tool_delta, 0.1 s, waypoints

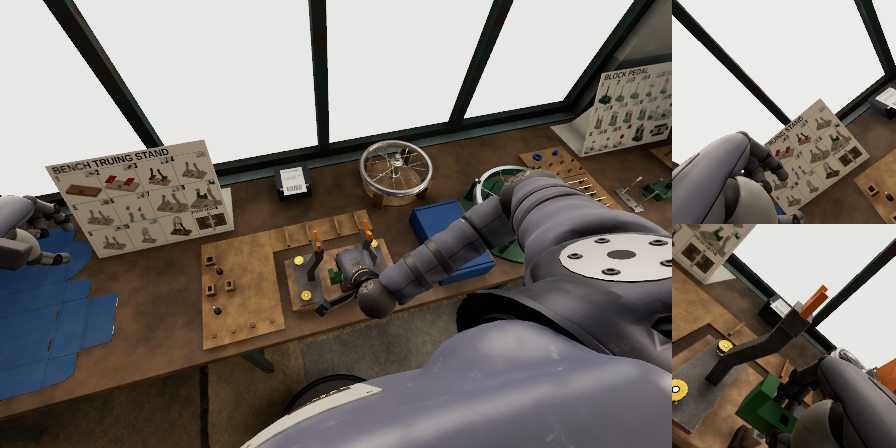R 25 716 314, -3 98 18, -30 -18 94, 20, tips 15 28 124, 24 63 125, 6 62 125, -10 43 56, -22 42 51. L -418 394 227, -6 98 20, 20 21 -96, 21, tips 15 -22 124, 15 -72 125, 7 -43 74, -10 -40 66, -21 -39 59. Base. Head -27 57. Camera 852, 0 84 55, 100 0 0

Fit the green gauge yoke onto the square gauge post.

R500500503499500502485t502513497i499495498m500494497r500499500l501498501 L499500500500500501499t500500500i500500500m500500500r500500500l500500500 B500500500 E501500
